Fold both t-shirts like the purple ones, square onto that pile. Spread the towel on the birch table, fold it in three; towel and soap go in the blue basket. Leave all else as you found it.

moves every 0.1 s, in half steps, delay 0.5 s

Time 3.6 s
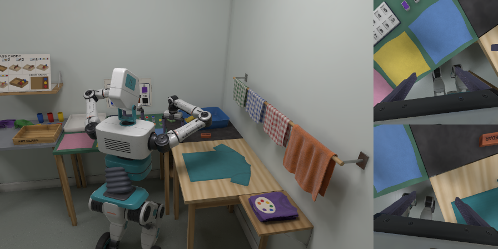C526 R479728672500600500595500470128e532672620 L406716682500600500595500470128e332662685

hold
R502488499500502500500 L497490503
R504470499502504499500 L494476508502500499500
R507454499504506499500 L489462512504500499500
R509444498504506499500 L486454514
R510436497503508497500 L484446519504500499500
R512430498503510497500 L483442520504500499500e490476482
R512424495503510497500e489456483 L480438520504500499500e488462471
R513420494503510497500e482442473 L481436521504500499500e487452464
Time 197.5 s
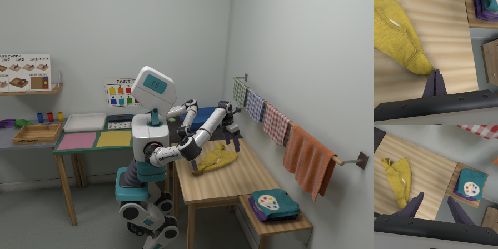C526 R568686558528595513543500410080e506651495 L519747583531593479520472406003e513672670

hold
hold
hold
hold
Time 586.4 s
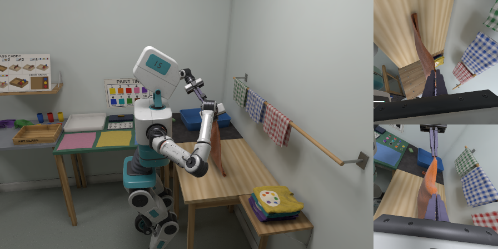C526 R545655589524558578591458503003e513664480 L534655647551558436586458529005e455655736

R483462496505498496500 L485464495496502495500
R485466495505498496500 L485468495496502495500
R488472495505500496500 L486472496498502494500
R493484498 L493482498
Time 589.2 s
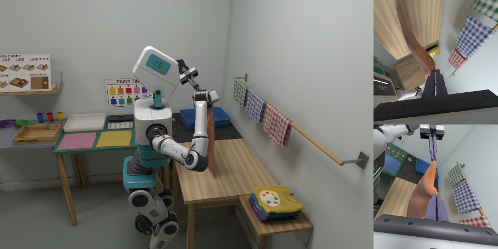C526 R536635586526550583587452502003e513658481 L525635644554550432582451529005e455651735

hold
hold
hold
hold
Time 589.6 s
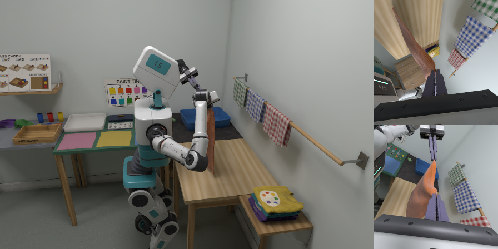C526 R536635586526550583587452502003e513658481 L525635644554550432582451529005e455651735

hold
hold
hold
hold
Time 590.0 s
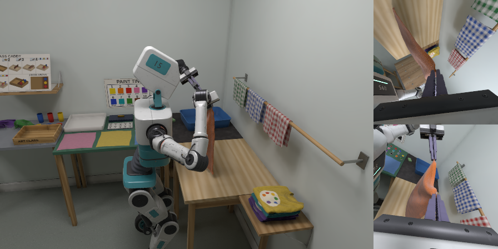C526 R536635586526550583587452502003e513658481 L525635644554550432582451529005e455651735

hold
hold
hold
hold
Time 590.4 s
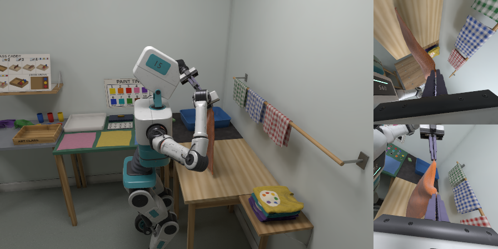C526 R536635586526550583587452502003e513658481 L525635644554550432582451529005e455651735

hold
hold
hold
hold
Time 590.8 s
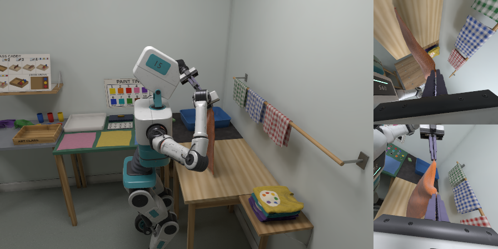C526 R536635586526550583587452502003e513658481 L525635644554550432582451529005e455651735

hold
hold
hold
hold
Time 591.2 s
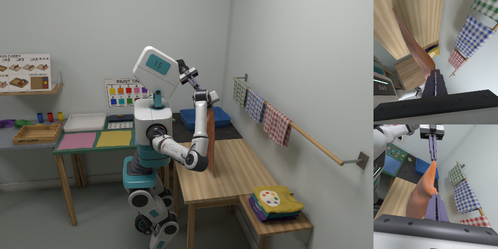C526 R536635586526550583587452502003e513658481 L525635644554550432582451529005e455651735

hold
hold
hold
B497500500
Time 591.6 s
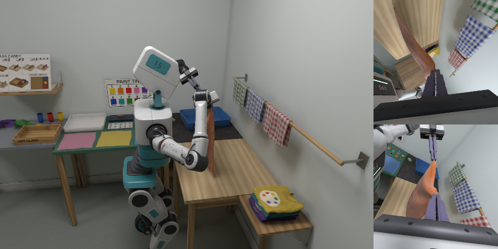C526 R536635586526550583587452502003e513658481 L525635644554550432582451529005e455651735

B489500500
B476500500
B462500500
B451500500
B444500500
B440500500
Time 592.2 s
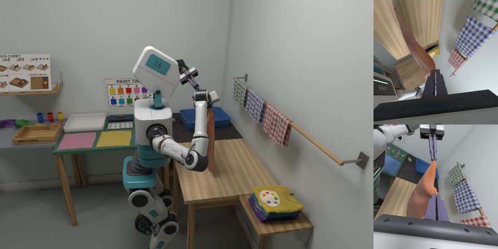C526 R536635586526550583588452502003e512658481 L525635644553550432583452529005e454651735

B441500500
B445500500
B452500500
B462500500
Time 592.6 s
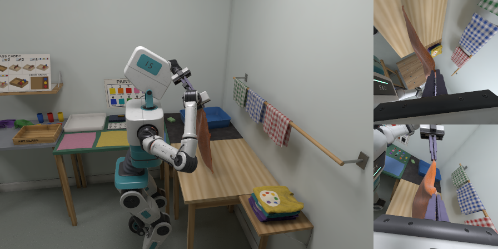C526 R521635583525550583588452502003e497658478 L510635641553550432583452529005e440651732

B475500500
B489500500
hold
hold
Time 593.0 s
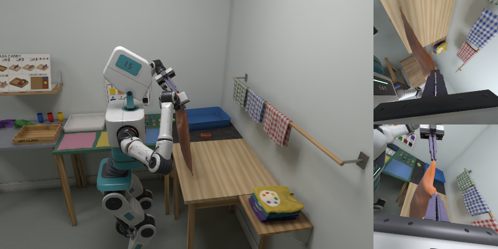C526 R495635579526550583587451502003e472658473 L484635636554550432582451529005e414651728

hold
hold
hold
hold
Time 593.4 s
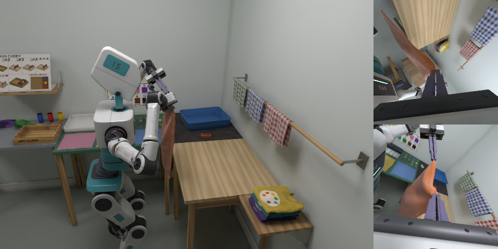C526 R482635576526550583587451502003e460658471 L472635634554550432582451529005e402651726

hold
R500502500 L500502500
R500510500e500510500 L500510500e500510500
R500522500e500522500 L500522500e500522500
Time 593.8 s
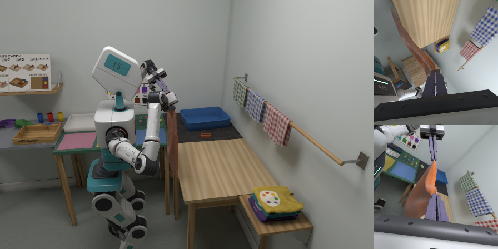C526 R483635577526550583587452502003e460658471 L473635634554550432582451529005e403651726

R500534500e500534500 L500534500e500534500
R500544500e497542497 L500544500e496542501
R500548500e496544495 L500548500e496544501
R500544500e497540497 L500542500e497540500
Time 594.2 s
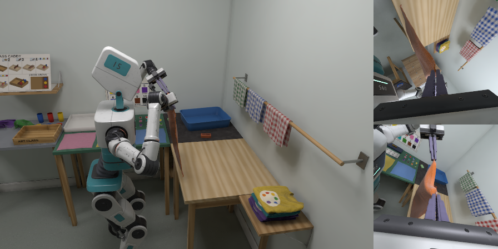C526 R483636577526550583587452502003e460658471 L473635634553550432582451529005e402651726

R500538500e500538500 L500540500e500540500
R500538500e501538502 L500538500e500540500
R500538500e501540502 L500540500e502540499
R500542500e500542500 L500542500e502542499
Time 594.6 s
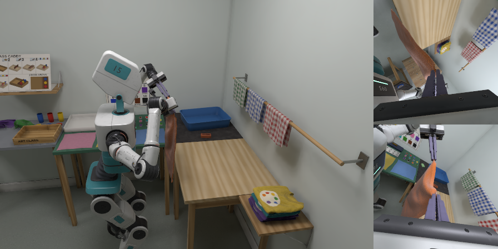C526 R483643577526550583587452502003e460665471 L473643634554550432582451529005e402658726

R500542500e500542500 L500542500e500544500
R500542500e500544500 L500544500e500544500
R500542500e500544500 L500544500e500544500
R500542500e501542502 L500540500e502542499
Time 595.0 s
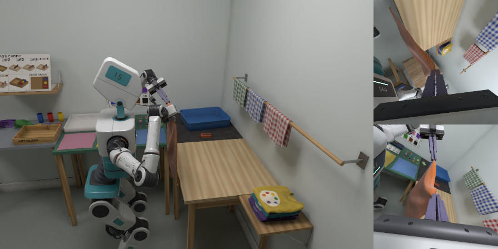C526 R483652577526550583587452502003e459674470 L473652634554550432582451529005e402667726

R500532500e507538505 L498532501e506538498
R500520500e507524505 L500520500e506526498
hold
hold
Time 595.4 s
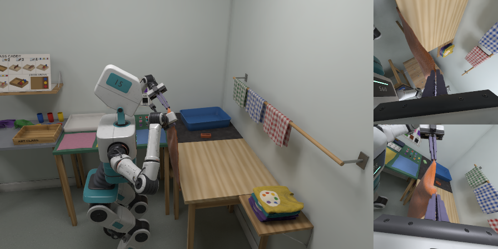C526 R483662576526550583587452502003e459684470 L473662634553550432582451529005e402676726

hold
R500502500
hold
hold
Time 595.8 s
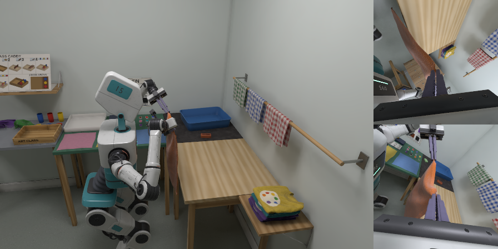C526 R483669577526550583587452502003e460692471 L473669634553550432582452529005e403684726

hold
hold
hold
hold
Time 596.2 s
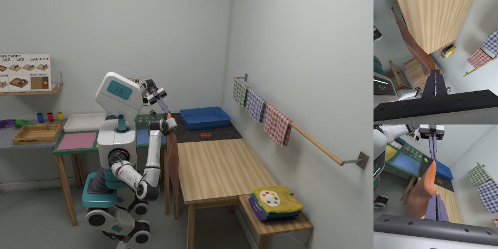C526 R483669577526550583587452502003e460692471 L473669634553550432582451529005e403684726

hold
hold
hold
hold
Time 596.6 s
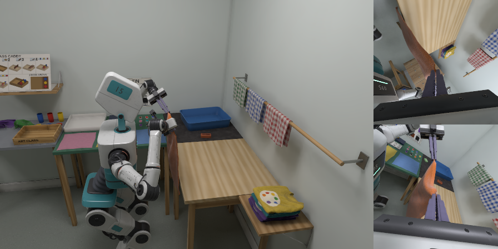C526 R483669577526550583587452502003e460692471 L473669634553550432582451529005e403684726

hold
hold
hold
hold
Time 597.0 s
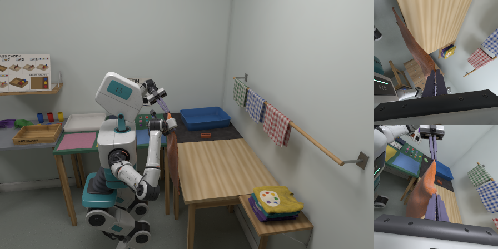C526 R483669577526550583587452502003e460692471 L473669634553550432582451529005e403684726

hold
hold
hold
hold
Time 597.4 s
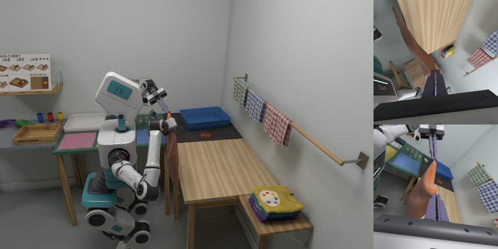C526 R483669577526550583587452502003e460692471 L473669634554550432582451529005e403684726

hold
hold
hold
hold
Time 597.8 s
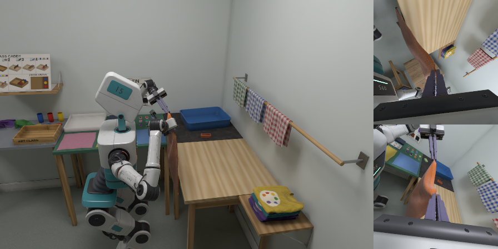C526 R483669577526550583587452502003e460692471 L473669634554550432582451529005e403684726

hold
hold
hold
B505500500
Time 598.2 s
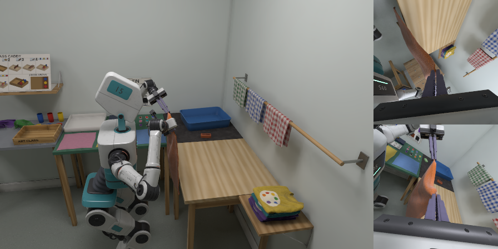C526 R483669577526550583587452502003e460692471 L473669634554550432582451529005e403684726

B515500500
B528500500
B541500500
B551500500
B557500500
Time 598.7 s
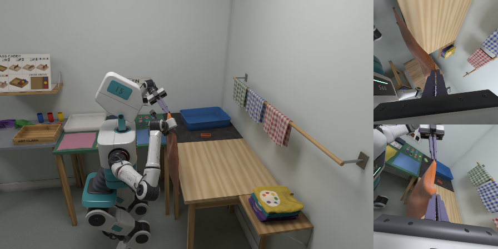C526 R483669577526550583587452502003e460692471 L473669634554550432582451529005e403684726

B560500500
B559500500
B554500500
B545500500
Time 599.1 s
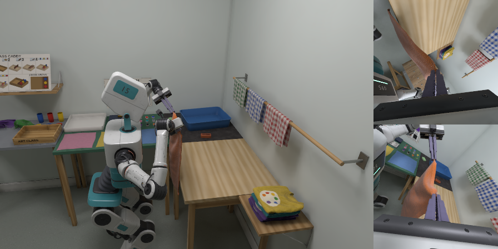C526 R494669578526550583587451502003e471692473 L484669636554550432582451529005e414684728

B535500500
B522500500
B509500500
hold
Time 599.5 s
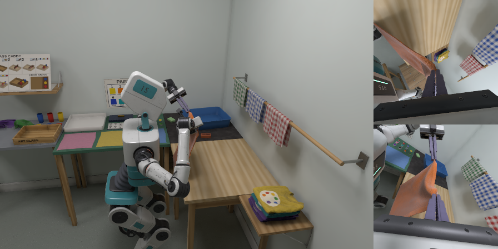C526 R520669583526550583588452502003e497692478 L510669641554550432582451529005e439684732

hold
hold
hold
hold
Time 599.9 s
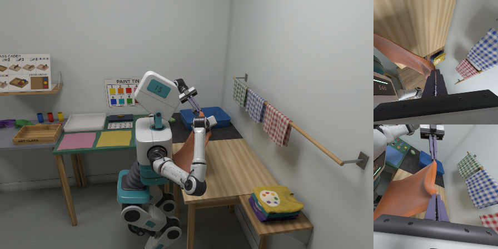C526 R537669586525550583588452502003e513692481 L526669644553550432583452529005e455684735

hold
R500502500 L501502502
R507512499500502500500 L507512502498498501500
R516524500500502503500 L513524502498498504500
